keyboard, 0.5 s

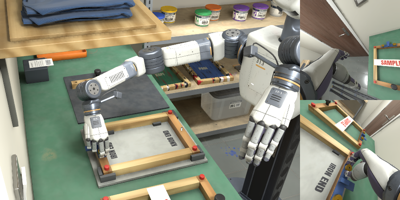R -133 861 949, 1 100 0, 35 0 -94, 20, tips 16 28 125, 24 63 125, 6 64 126, -10 40 66, -21 39 60. L 265 513 611, 0 100 0, 59 0 81, 96, tips 15 12 123, 21 -106 124, 4 -106 125, -13 -107 122, -28 -104 102. Base. Camera 924, 3 56 83, 100 -5 0

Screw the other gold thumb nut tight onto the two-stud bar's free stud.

R> d1 e22 x17 thumb 1 9 -2 index -1 -3 -1 middle -1 -5 -2 ring 0 0 -6 little 1 1 -4
